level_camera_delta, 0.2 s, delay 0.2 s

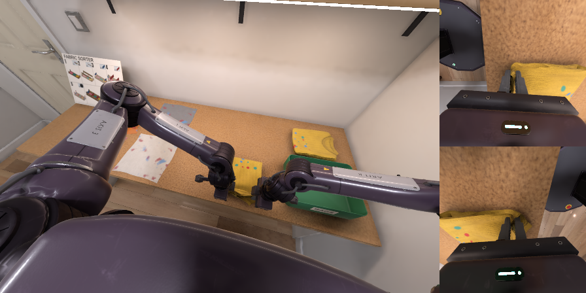R 150 639 200, -17 97 19, -22 15 -96, 9. L 22 639 227, 9 99 13, 22 -15 96, 10. Base. Camera 658, 0 81 59, 100 0 0

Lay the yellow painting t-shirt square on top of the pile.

R502505505499500500499 L501504507499500501493 B500500500
